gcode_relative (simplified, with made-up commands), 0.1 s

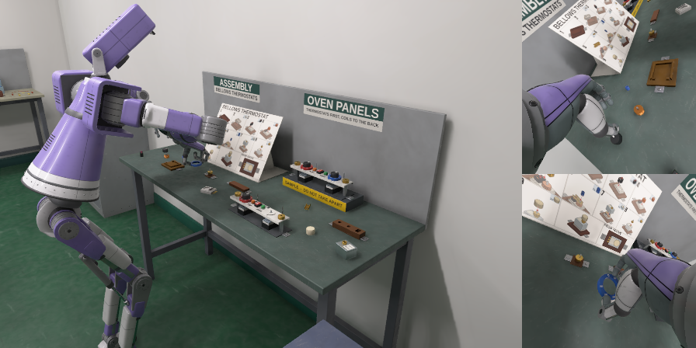R 397 -88 900, 0 0 -100, 96 -28 0, 28, tips 17 18 107, 16 77 108, 6 45 63, -10 43 56. L 493 399 909, 0 -1 -100, -71 70 0, 39, tips 15 -20 124, 24 -74 125, 6 -74 125, -10 -40 66. Base. Camera -406 -1476 1493, 60 71 -37, 76 -64 0

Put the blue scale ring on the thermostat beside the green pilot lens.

T1 G91 G1 X0.1 Y-22.5 Z0.3 A0.2 B0.4 C-1.3 S12.5
T2 G91 G1 X4.2 Y8.6 Z-15.0 A0.0 B0.0 C0.0 S39.2
